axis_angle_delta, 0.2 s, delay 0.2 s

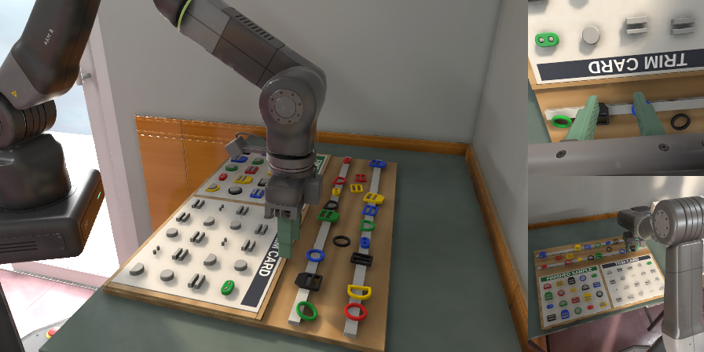R 546 -318 66, -1 0 -100, 44 90 0, 41. Camera 430 -854 439, 13 89 -43, 99 -15 -2

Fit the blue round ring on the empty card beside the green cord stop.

position: 4.6 1.7 -1.1; rotation: 0.22 -0.98 0.01 0.3
